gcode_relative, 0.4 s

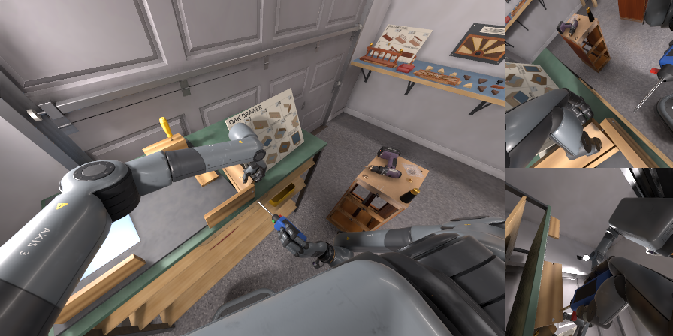R 299 -213 41, 93 36 8, -34 74 58, 36, tips 17 20 123, 26 71 125, 6 75 125, -14 68 122. L 526 -161 82, -5 38 -92, -20 90 39, 38, tips 17 -19 123, 26 -75 125, 6 -74 125, -15 -74 121. Base. Camera 124 -27 634, 62 -22 -75, -33 -94 0

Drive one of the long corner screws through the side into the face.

T1 G91 G1 X0.0 Y0.0 Z0.0 A0.0 B0.0 C0.0 S21.7
T1 M100 (thumb) -0.3 0.0 0.9
T2 G91 G1 X-0.7 Y3.6 Z-10.2 A0.0 B0.0 C0.0 S37.8
M100 (base) -0.1 0.0 0.0
